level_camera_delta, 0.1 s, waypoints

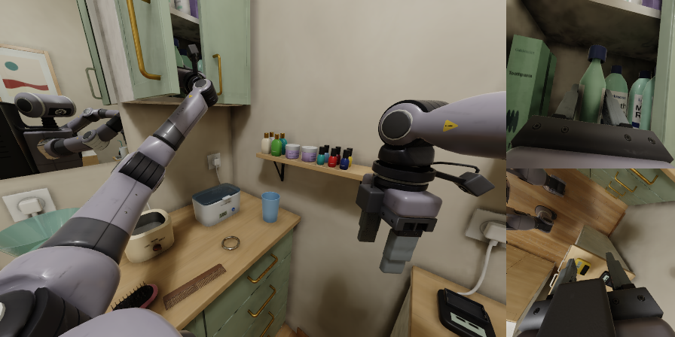R 216 223 234, 0 100 0, 6 0 100, 56. L -269 -151 676, -62 -47 63, 71 2 71, 44. Head 43 18. Camera 475, 0 31 95, 100 0 0

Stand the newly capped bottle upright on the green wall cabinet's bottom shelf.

R500500500500499500500 L500500500500500500520 E502497
